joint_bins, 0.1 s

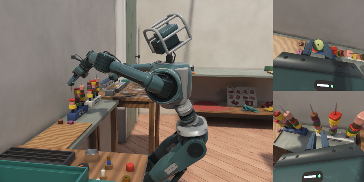R joints 102 80 -99 120 -111 35 28, 528 -281 950, 79 35 -50, 41 -91 -1, 16. L joints 116 22 -101 88 -106 72 70, 608 67 1014, 69 0 -73, 0 -100 0, 35. Torso joints 259. Base. Camera -26 1418 1264, 17 -96 -21, -99 -17 0

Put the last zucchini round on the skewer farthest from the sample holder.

128 128 128 128 127 127 128 38 126 128 122 132 124 123 134 78 129 128 128 128
